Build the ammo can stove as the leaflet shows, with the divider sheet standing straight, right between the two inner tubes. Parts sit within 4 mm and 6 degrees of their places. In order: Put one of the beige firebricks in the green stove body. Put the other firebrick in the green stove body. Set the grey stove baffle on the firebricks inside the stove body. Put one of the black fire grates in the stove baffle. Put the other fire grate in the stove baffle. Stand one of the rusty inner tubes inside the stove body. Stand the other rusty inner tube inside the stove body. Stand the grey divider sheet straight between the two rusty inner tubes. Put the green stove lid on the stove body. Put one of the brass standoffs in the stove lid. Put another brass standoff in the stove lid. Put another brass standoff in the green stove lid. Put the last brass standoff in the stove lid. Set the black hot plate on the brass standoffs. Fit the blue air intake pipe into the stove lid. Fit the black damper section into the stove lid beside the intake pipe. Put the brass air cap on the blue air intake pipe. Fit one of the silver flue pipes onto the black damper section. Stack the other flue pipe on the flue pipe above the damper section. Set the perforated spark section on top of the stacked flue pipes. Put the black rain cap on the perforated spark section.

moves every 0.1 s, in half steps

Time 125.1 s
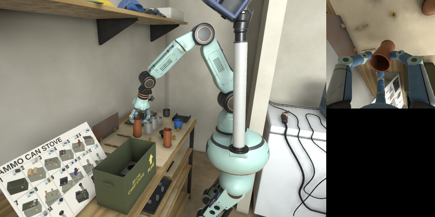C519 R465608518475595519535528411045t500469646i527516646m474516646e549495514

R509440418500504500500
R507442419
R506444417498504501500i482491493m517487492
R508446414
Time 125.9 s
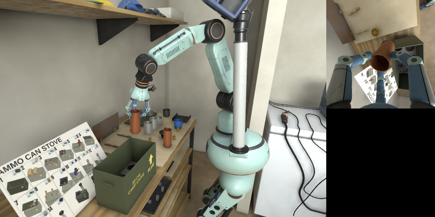C519 R468584481475595521530528409045t500469646i526516646m474515646e555492504

R492486417
R486508431498502501500
R485522458
R488526483
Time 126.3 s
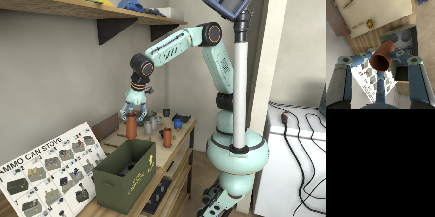C519 R465585466476595522528528408045t500469646i526516646m474515646e550496497

R493516496
hold
Ri484489493
R502500499
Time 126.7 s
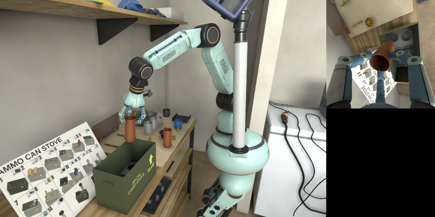C519 R464587465476595521529528408045t500469646i526516646m474515646e549497496

hold
hold
hold
R500510500499500498500
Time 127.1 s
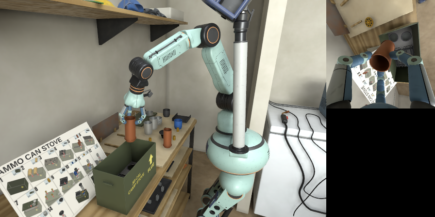C519 R464587465476595521529528408045t500469646i527516646m474515646e549497496

R500526500498498494500
R500546500
R500560500499500498500
R500566500
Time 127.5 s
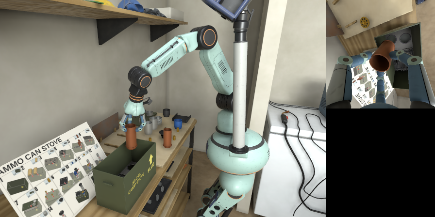C519 R464599465478595520530526408045t500469646i527516646m474515646e545499494

R500568500
R502566499
R502566499
R502564499
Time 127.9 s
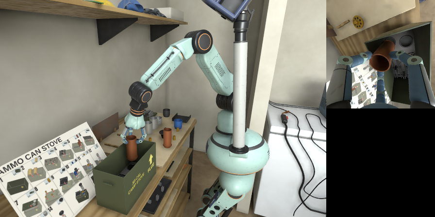C519 R465614465478595520530526408045t500469646i527516646m474515646e540503491

R500560500
R500546500
R502532499
R502514499
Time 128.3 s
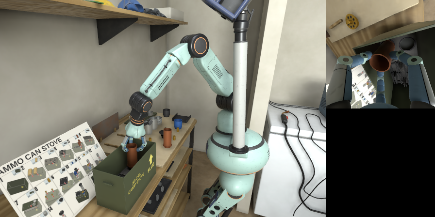C519 R465623465478595520530526408045t500469646i527516646m474515646e535507489

hold
R500498500
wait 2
Ri483490492m517488493
R500502500
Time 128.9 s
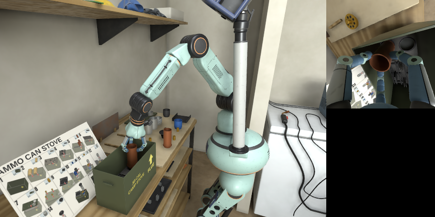C519 R465623465478595520530526408045t500469646i526516646m474515646e535508489

R498506501
R498508501
R500508500
R502508499
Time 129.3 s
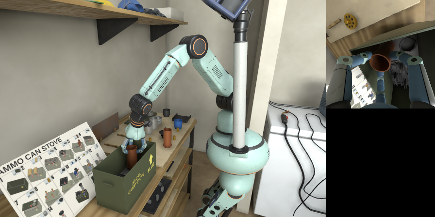C519 R464625465478595520530526408045t500469646i526516646m474515647e534508488

R502508499
R499508498
R500508500
R500508500
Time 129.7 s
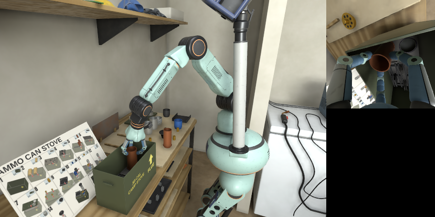C519 R464627465478595520530526408045t500469646i526516646m474515647e533509488

R500508500
hold
R500498500
hold
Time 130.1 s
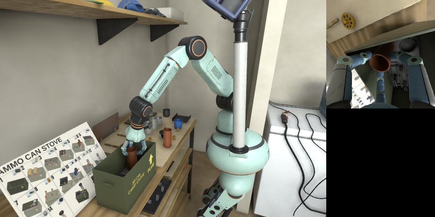C519 R464628465478595520530526408045t500469647i526516646m473515647e533510488

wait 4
R502500499t500508498i491494497m511494497
Rt500501500i499499500m501499500
Rt500498500i502501500m498501500
Rt500496500i503502500m497502500
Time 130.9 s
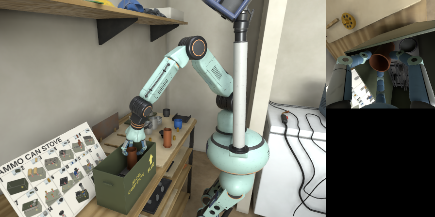C519 R465628465478595520530526408048t500467647i527516646m472515647e533510488

Rt500494500i506503500m494504500
Rt500494499
Rt500497499
hold
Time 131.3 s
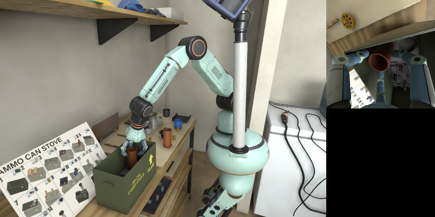C519 R465628465478595520530526408060t500461646i532519646m467519647e533510488

R500494500t500501500
R500484500
R500472500
R500458500
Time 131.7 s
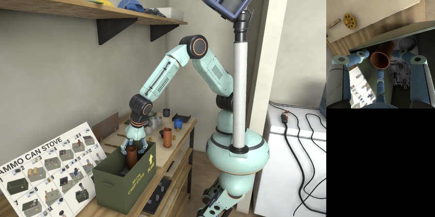C519 R465624465478595520530526408061t500462646i533519646m466519647e535508488

R498446501
R498440501
R500446500
R501458502
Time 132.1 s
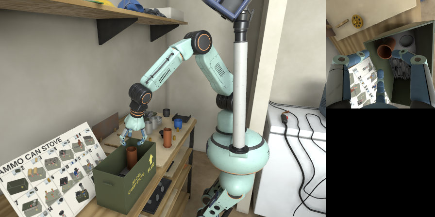C519 R464612465478595520530526408061t500462646i533519646m466519647e539504491

R500472500
hold
hold
hold
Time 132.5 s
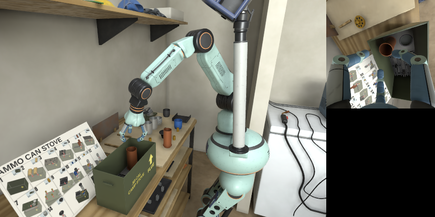C519 R464609465478595520530526408061t500462646i533519646m466519647e541502492

hold
hold
R510490514497500497500t500496500i504502500m497502499
R526482530496500495500
R541486552493498490500
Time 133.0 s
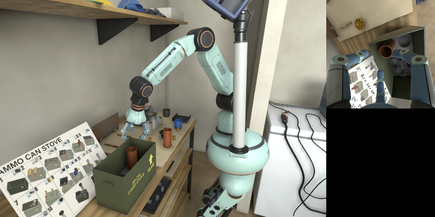C519 R467607468480596519530524408066t500459646i535520646m464520646e543500495

R551500572489498484500m499501500
R556512588486496481500
R557520592485496479500
R557524593485496477500
